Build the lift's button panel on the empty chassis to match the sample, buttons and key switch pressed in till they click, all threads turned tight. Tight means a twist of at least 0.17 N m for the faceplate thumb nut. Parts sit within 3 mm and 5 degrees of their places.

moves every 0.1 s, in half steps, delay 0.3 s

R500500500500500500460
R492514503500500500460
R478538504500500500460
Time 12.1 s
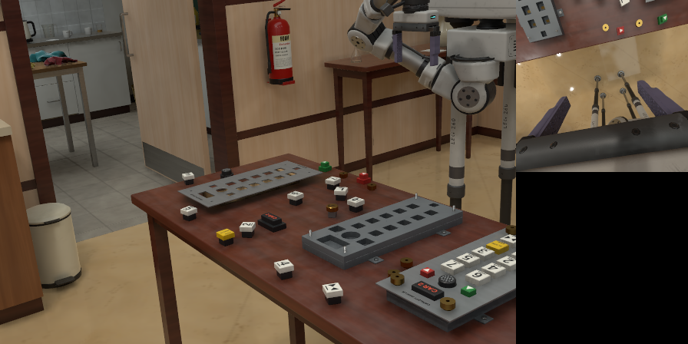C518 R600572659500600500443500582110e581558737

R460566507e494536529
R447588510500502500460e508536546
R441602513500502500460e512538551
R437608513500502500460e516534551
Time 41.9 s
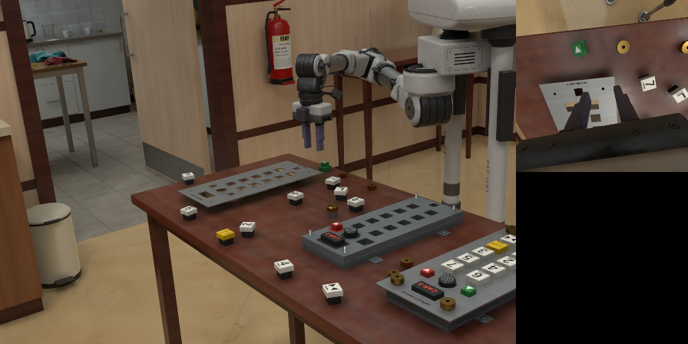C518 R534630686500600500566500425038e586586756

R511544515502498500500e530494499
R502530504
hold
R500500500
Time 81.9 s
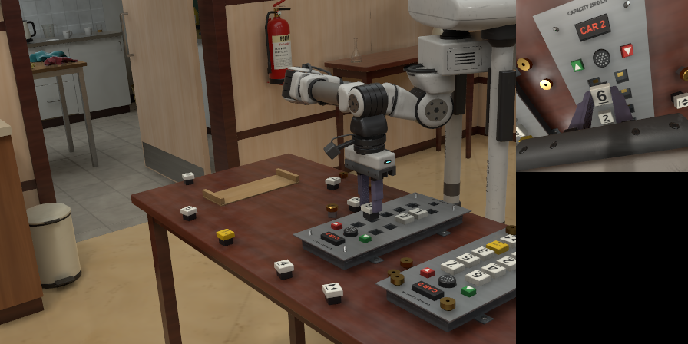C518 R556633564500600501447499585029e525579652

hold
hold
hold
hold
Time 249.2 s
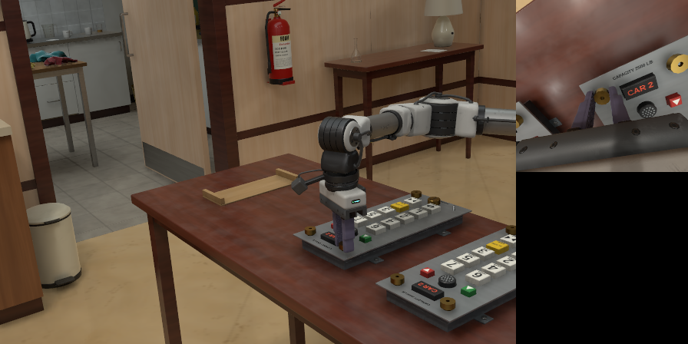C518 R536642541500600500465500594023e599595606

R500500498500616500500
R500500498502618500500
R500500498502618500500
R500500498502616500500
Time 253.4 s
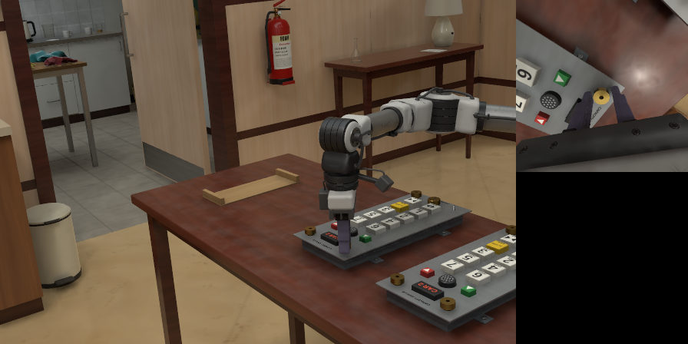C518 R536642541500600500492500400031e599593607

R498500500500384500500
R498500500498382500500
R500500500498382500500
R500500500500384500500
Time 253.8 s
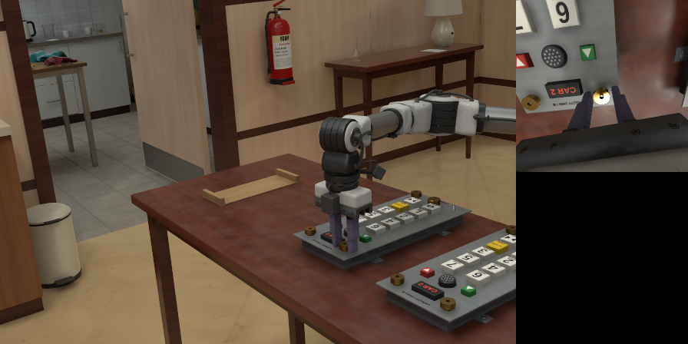C518 R536643541500600500572500430031e599594607

R500500500500384500500
R500500500500384498500
R500500500500382498500
R502500500498382500500
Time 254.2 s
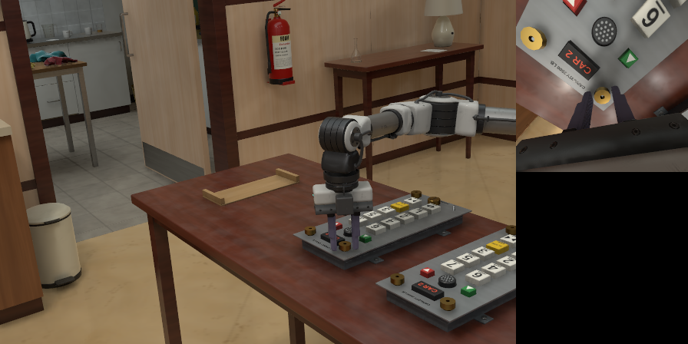C518 R536642541499600500599501510031e599594607

R502500500498384500500
R500500500500384500500
R498500500500382500500
R500500500500390500486
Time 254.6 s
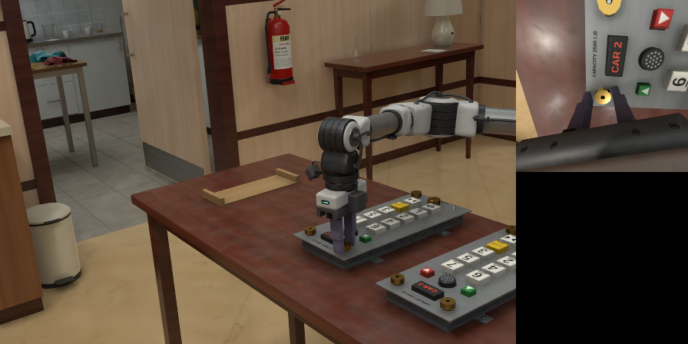C518 R536643541500600500556500583031e599595607

R500500500500432500500
R500500500500476500500
R500500500500496500500
hold
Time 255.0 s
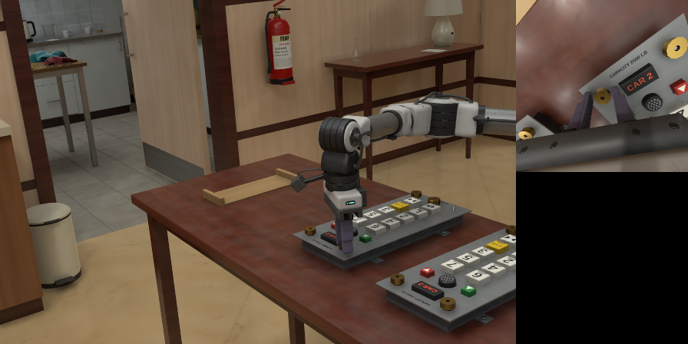C518 R536643541500600500475500597031e599595607

hold
R500500500500508500500e498508498
R500500500500548500500
R500500500500592500500
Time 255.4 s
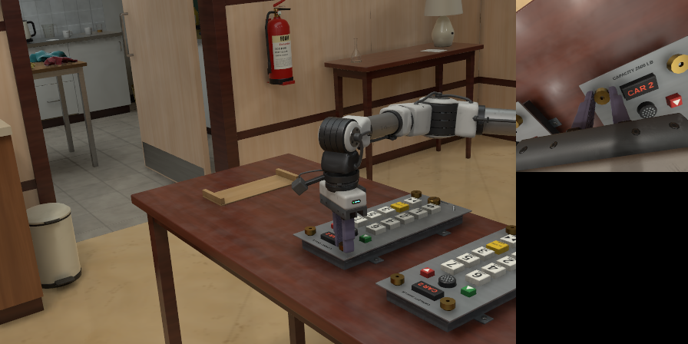C518 R536643541500600500464500593023e599595607

R500500498500614500500
R500500498500616500500
R500500498502616500500
R500500498502618500500
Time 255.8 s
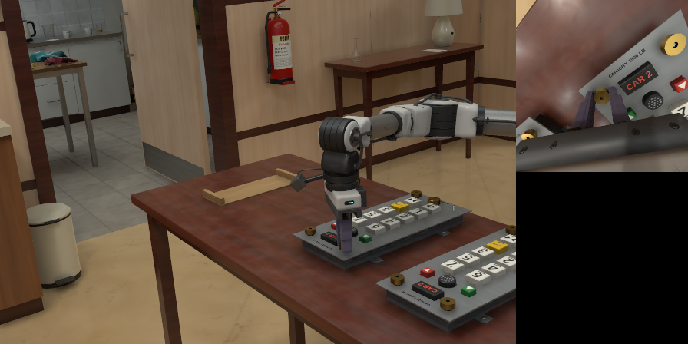C518 R536643541500600500498500600023e599596607

R500500498500618500500
R500500498500616500500
R500500498502616500500e500502498
R500500498502618500500
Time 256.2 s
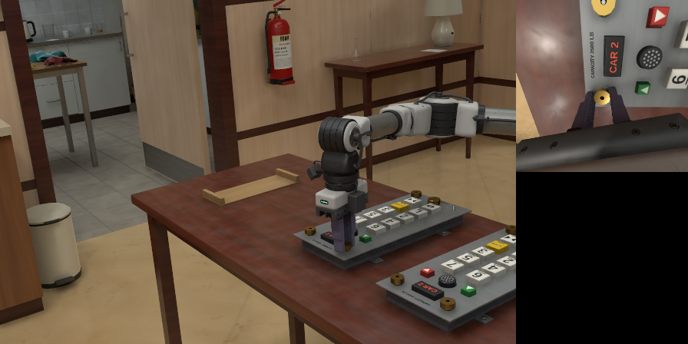C518 R536643541500600500568500573023e599595607

R500500498500618500500
R500500498500616502500
R498500498502616502500
R498500498502618500500
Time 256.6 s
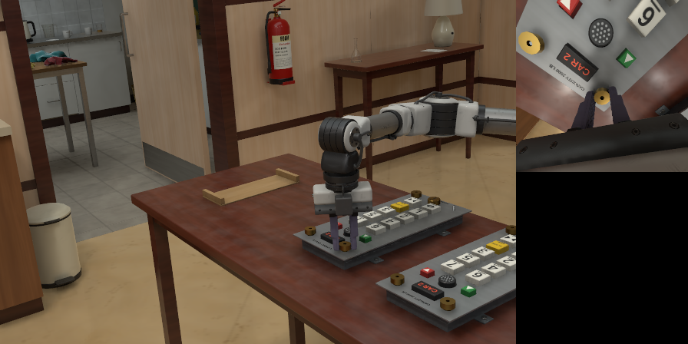C518 R536643541500600500599500484023e599595607

R498500498500618502500
R498500498500616502500
R498500498502616502500e498500496
R498500498502618500500
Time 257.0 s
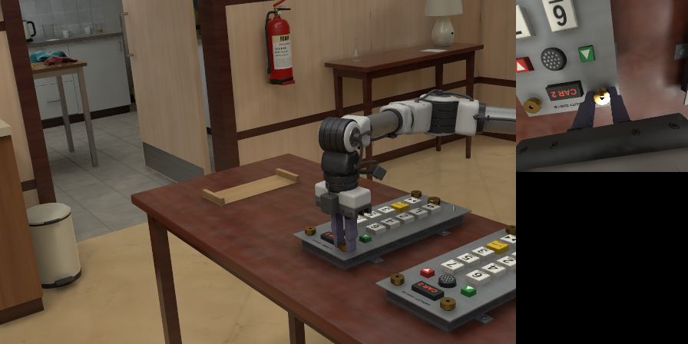C518 R536643541501600500551500414023e599593607

R498500498500618500500
R498500498500618502500
R498500500502616502500
R498500500502616500500
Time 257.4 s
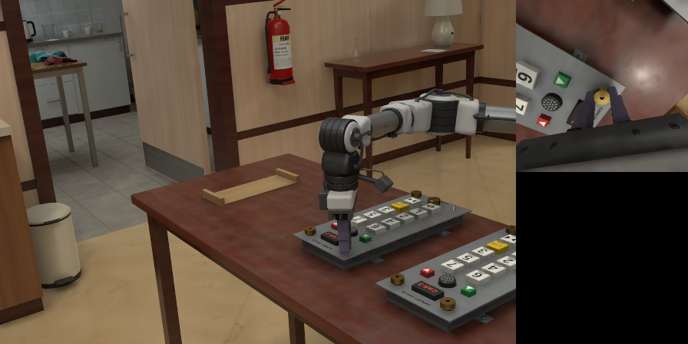C518 R536643541500600500467500405023e599593607

R498500500502618500500
R498500500502610500500
R500500500500568500500
R500500500500526500500
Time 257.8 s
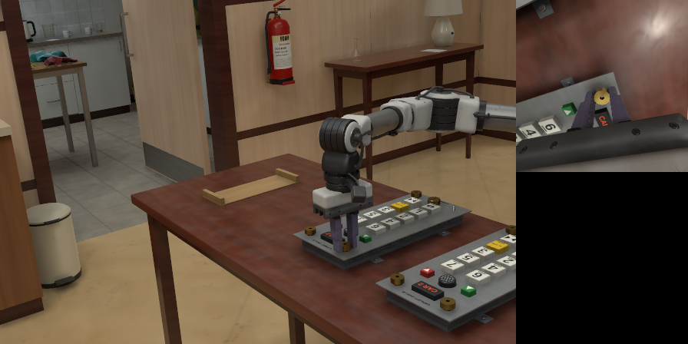C518 R536643541500600500411500454023e599591607

hold
hold
R500500500500500500510
R500500500500500500508
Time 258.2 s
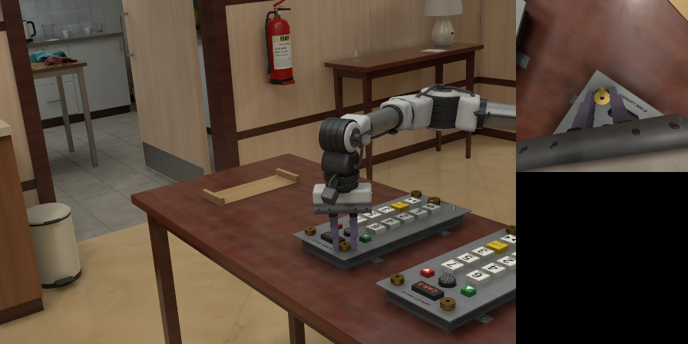C518 R536643541500600500401500516023e599590607

hold
hold
R500500500500492500500
R500500500500450500500
R500500500500408500500e500512502
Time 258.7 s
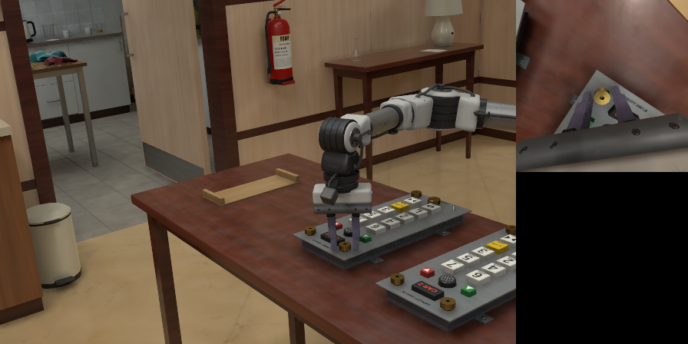C518 R536643541500600500401500516031e599590607

R500500500500388500500
R500500500498384500500
R498498500498382500500
R500500500500382500500
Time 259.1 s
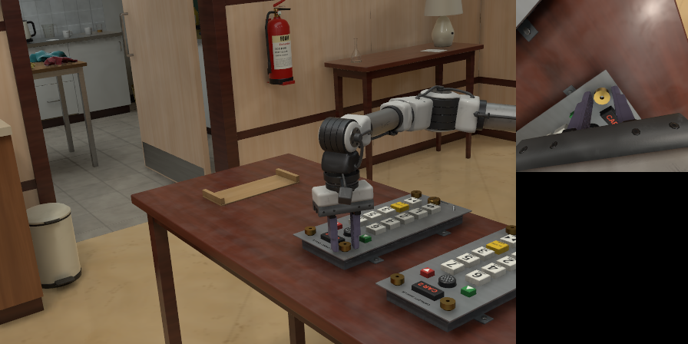C518 R536643541500600500404500471031e599591607

R500500500500382500500
R500500500500384500500
R500500500498384500500
R500500500498382500500
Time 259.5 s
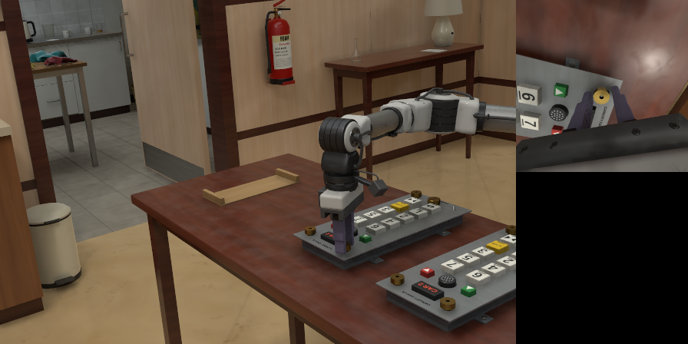C518 R536643541500600500461500408031e599592607

R500500500500382500500
R500500500500384500500
R500500500500384500500
R500500500498384500500
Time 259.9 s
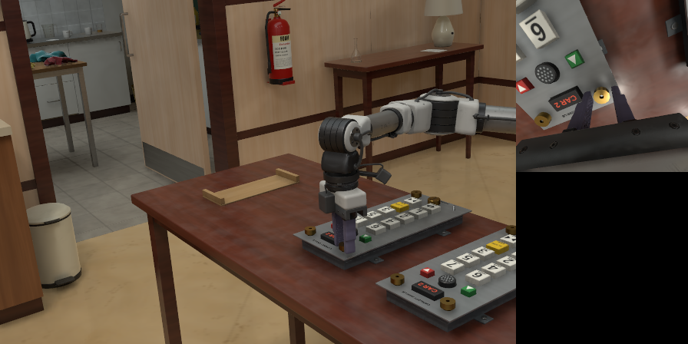C518 R536643541500600500546500411031e599593607

R500500500498382500500
R500500500500382500500e498510498
R500500500500384500500
R500502500500384498500
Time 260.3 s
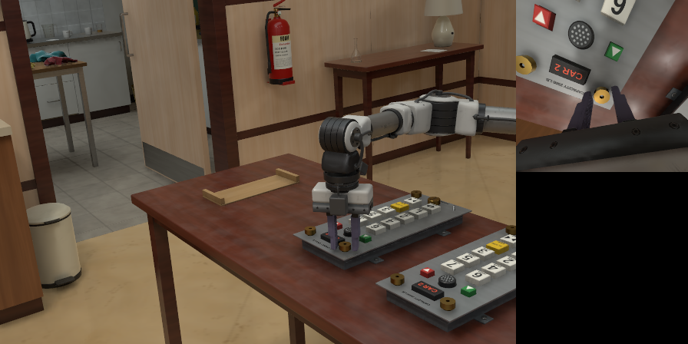C518 R536643541500600500597500477031e599594607

R500500500500384500500
R500500500500382500500
R500500500498382500500
R500500500498384498500
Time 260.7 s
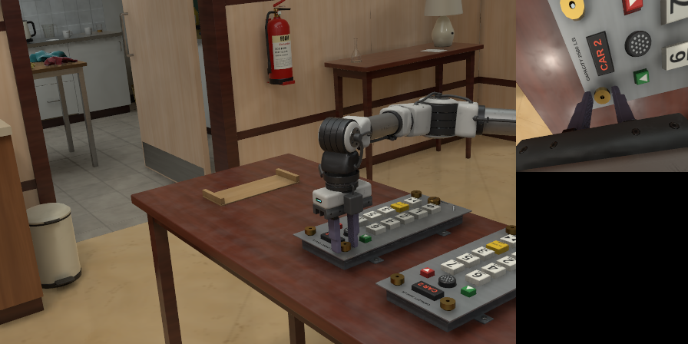C518 R536643541500600500580500560031e599595607

R500500500500384500500
R500500500500390500486
R500500500500430500500
hold
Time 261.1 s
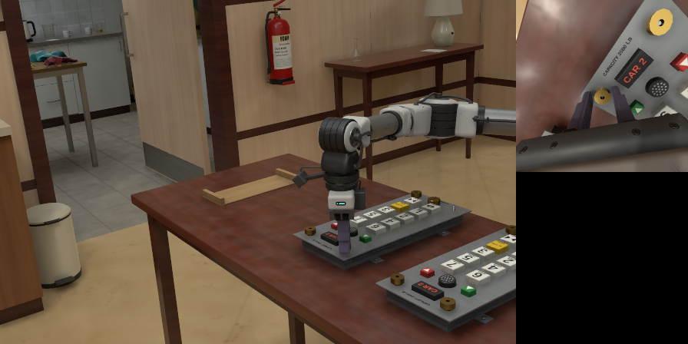C518 R536643541500600500506500600031e599595607

hold
R500500500500500500500
hold
R500500500500508500500
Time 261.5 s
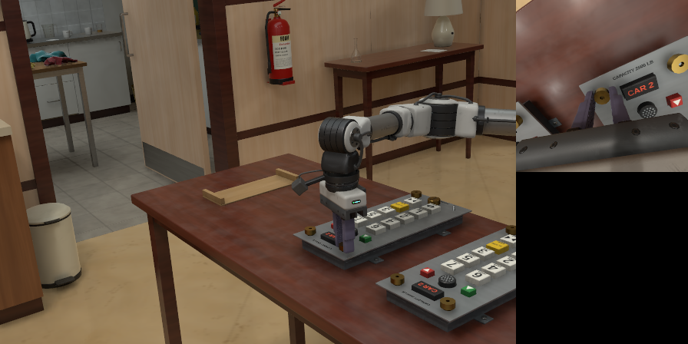C518 R536643541500600500465500593023e599595607

R500500498500548500500
R500500498500592500500
R500500500500614500500e498504498
R500500500502618500500
R500500498502616500500
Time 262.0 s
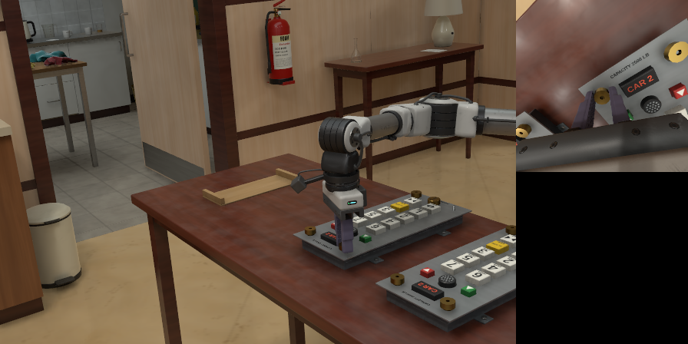C518 R536643541500600500488500599023e599595607

R500500498502616500500
R500500498500618500500
R500500498500618500500
R500500498502616500500
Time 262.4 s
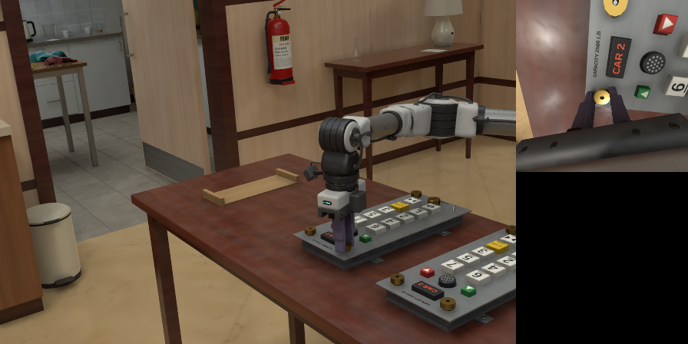C518 R536643541500600500568500573023e599595607

R500500498502616500500
R500500498500618500500e498502498
R500500498500618502500
R498500498500616502500
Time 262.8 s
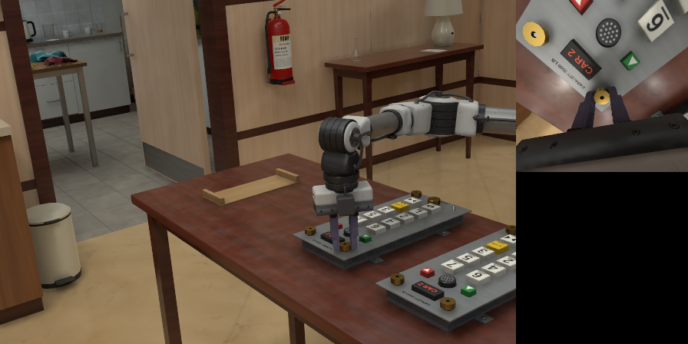C518 R536643541500600500600500495023e599594607

R498500498500616500500
R498500498502618500500
R498500498502618500500
R498500498502616502500
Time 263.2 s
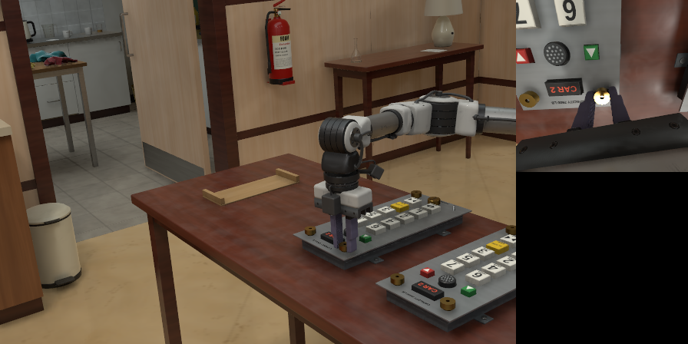C518 R536643541500600500569500427023e599594607

R498500498502616502500e502500502
R498500498502618502500
R498500498502618500500
R498500500500618500500
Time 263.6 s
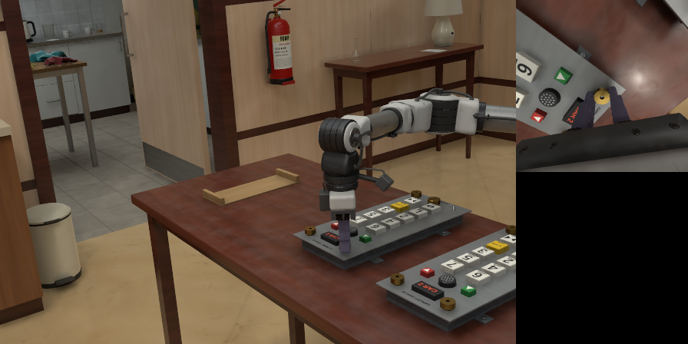C518 R536643541500600500478500402023e599593607

R498500500500616500500
R498500500502616500500
R498500498502610500500
R500500500502570500500
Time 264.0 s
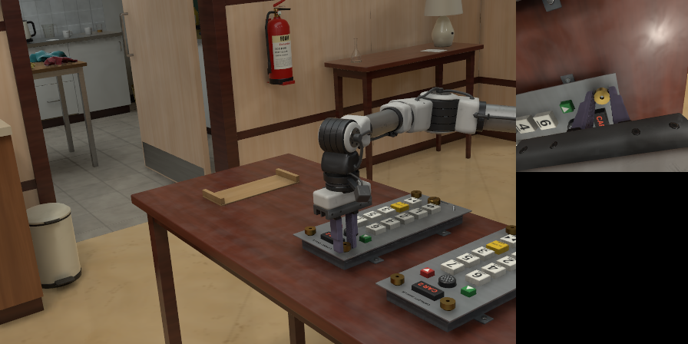C518 R536643541500600500411500454023e599592607

hold
R500500500500504500500
hold
hold
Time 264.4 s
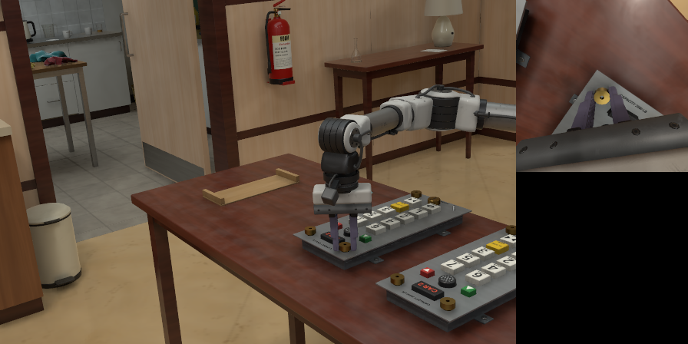C518 R536643541500600500401500516023e599590607

R500500500500500500510
R500500500500500500508
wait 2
R500500500500492500500
R500500500500452500500
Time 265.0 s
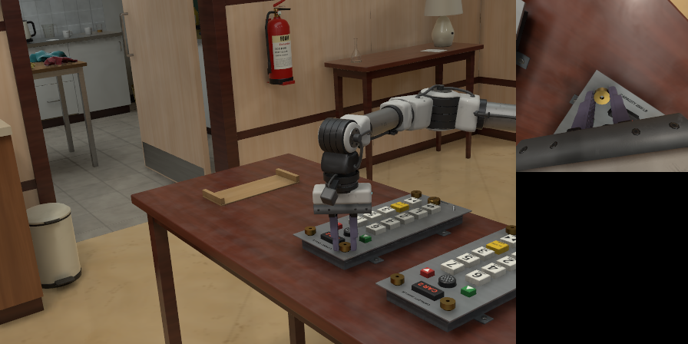C518 R536643541500600500401500516023e599590607

R500500500500408500500
R500500500498386500500e498512500
R500500500498382500500
R498500500498384500500
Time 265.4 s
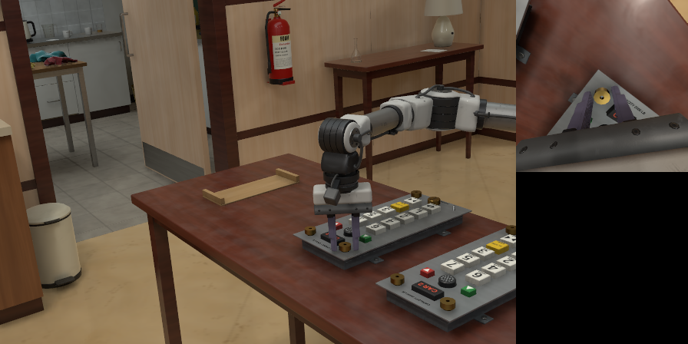C518 R536643541500600500400500501031e599590607

R500500500500384500500
R500500500500382500500
R500500500498382500500
R500500500498384500500
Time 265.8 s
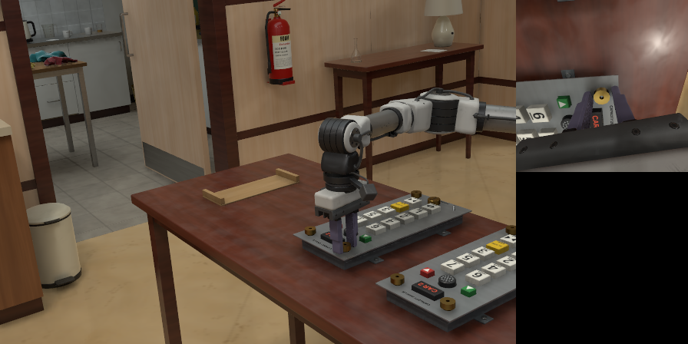C518 R536643541500600500433500425031e599592607

R500500500500384500500
R500500500500382500500
R500500500498382500500
R500500500498384500500
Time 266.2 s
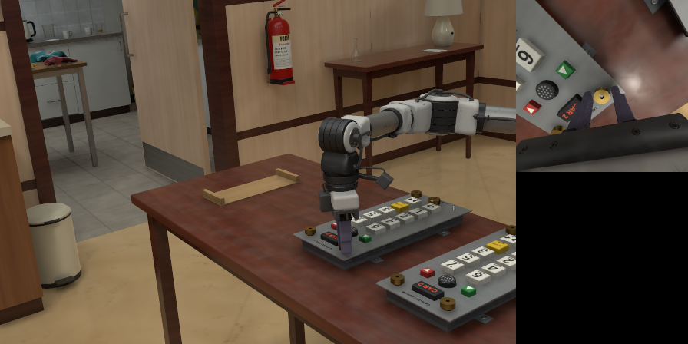C518 R536643541500600500514500401031e599593607

R500500500498384500500
R500500500500384500500
R500500500500384500500
R500500498500382500500
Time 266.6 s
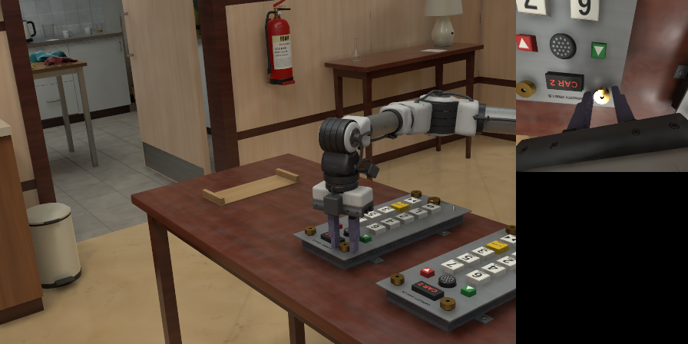C518 R536643541500600500585500447031e599594607

R500500500498382500500e498512500
R500500500498382498500
R500500500500384500500
R500500500500384500500
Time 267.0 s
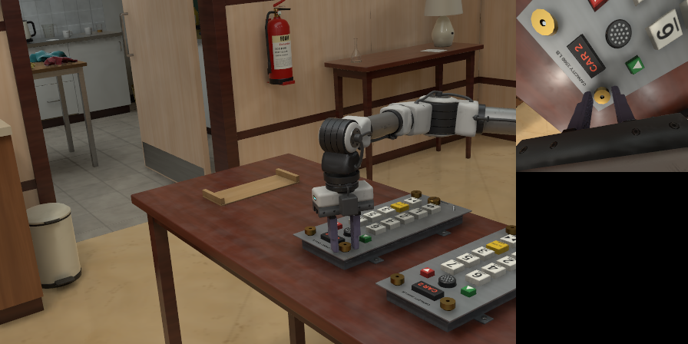C518 R536643541500600500595500531031e599594607

R500500500500384500500
R500500500500382500500
R500500500500390500468
R500500500500432500500
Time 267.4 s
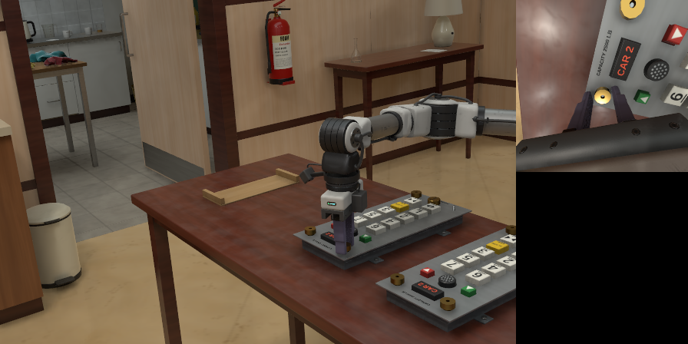C518 R536643541500600500537500593031e599596607

R500500500500476500500
hold
hold
hold
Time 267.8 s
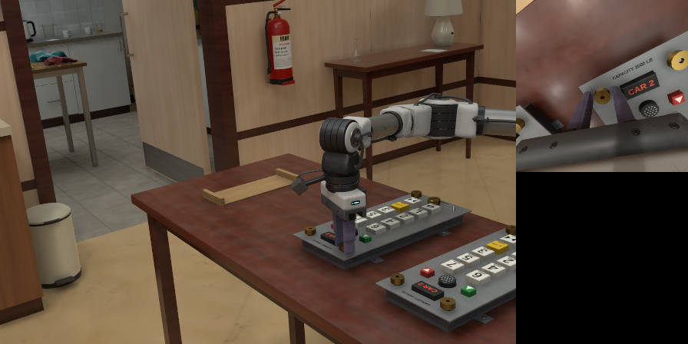C518 R536643541499600500466499594031e599596607

R500500500500508498500
R500500500500548500500
R500500500500592500500
R500500498500614500500
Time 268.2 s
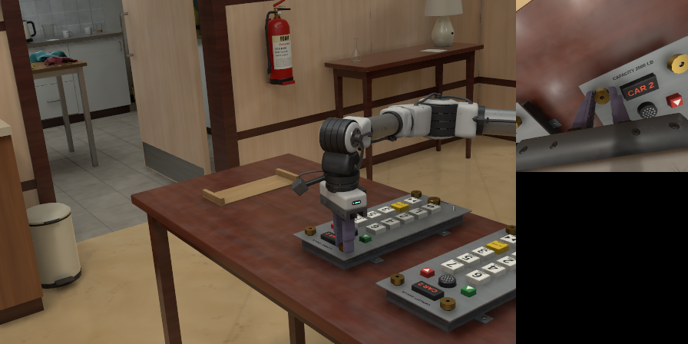C518 R536643541499600501465499594023e599595607

R500500498500618500500e500504500
R500500498500616500500
R500500498502616500500
R500500498502618500500
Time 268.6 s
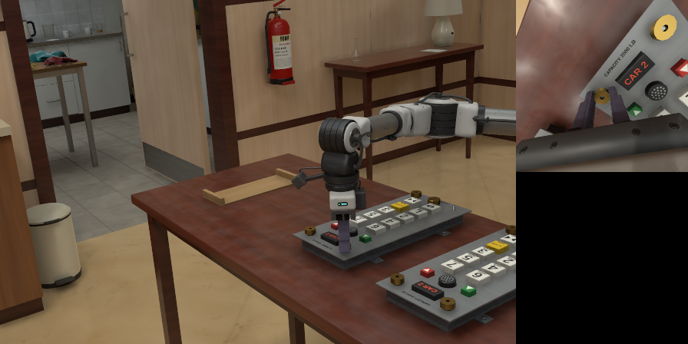C518 R536643541500600500521500598023e599595607

R500500498502618500500
R500500498500618500500
R500500498500618500500
R500500498500618500500e498504498
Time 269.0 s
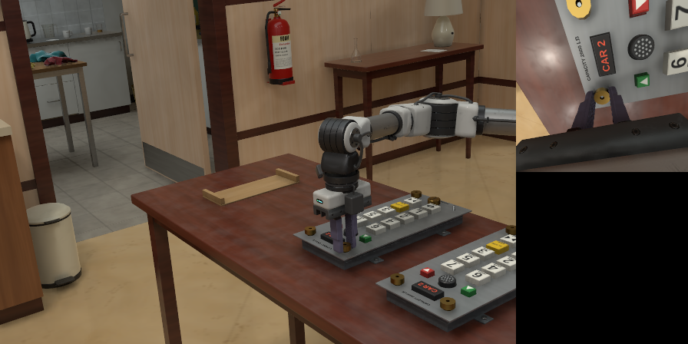C518 R536643541500600500588500547023e599595607

R500500498502618500500
R498500498502618500500
R498500498502616502500
R498500498502616502500
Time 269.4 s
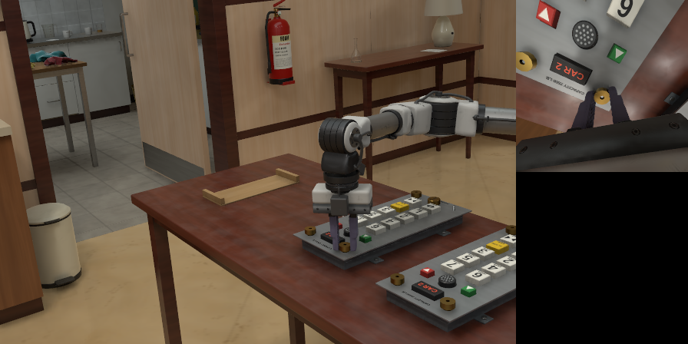C518 R536643541500600500593500462023e599595607

R498500498500618502500
R498500498500618502500
R498500498502616502500
R498500498502602500500
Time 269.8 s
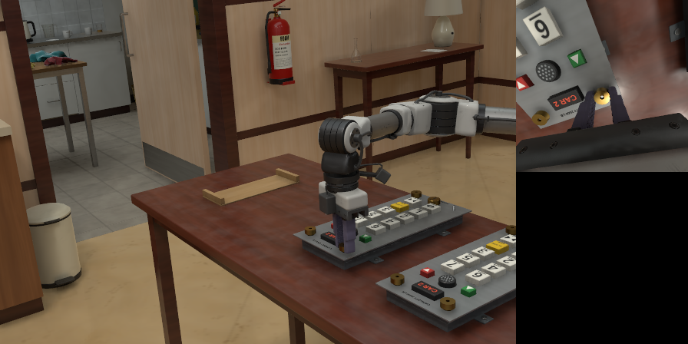C518 R536643541500600500531500405023e599594607

R498500498502584500500
R498500500500566500500
R498500500500550500500
R498500500500534500500
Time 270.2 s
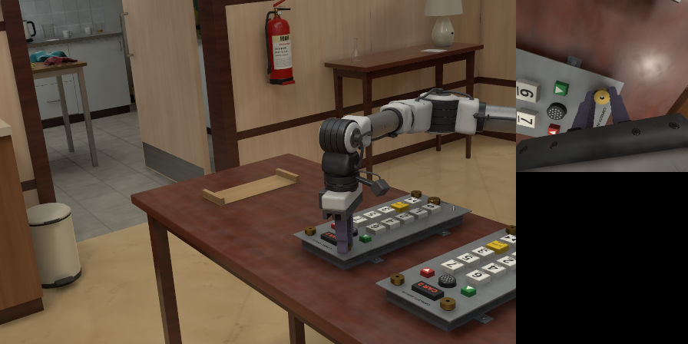C518 R536643541500600500450500413023e599593607

R498500498500524502500
hold
R500500498500506500500
hold
